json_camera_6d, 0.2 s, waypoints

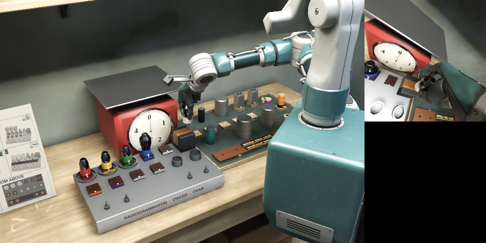R 17 -27 1262, 3 87 49, -32 -46 83, 23, tips 15 27 124, 24 65 125, 7 66 125, -10 42 56, -22 42 51. Base. Camera 779, -3 -87 -49
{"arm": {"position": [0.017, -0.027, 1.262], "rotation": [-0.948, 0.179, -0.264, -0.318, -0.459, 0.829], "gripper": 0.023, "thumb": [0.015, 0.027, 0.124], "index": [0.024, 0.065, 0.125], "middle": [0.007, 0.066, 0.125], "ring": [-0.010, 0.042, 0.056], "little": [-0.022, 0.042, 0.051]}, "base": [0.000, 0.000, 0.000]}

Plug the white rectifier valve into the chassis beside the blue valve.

{"arm": {"position": [-0.031, -0.028, 1.238], "rotation": [-0.948, 0.178, -0.266, -0.319, -0.458, 0.830], "gripper": 0.008, "thumb": [0.017, 0.044, 0.119], "index": [0.023, 0.056, 0.123], "middle": [0.006, 0.057, 0.122], "ring": [-0.011, 0.042, 0.057], "little": [-0.021, 0.041, 0.052]}, "base": [0.000, 0.000, 0.000]}
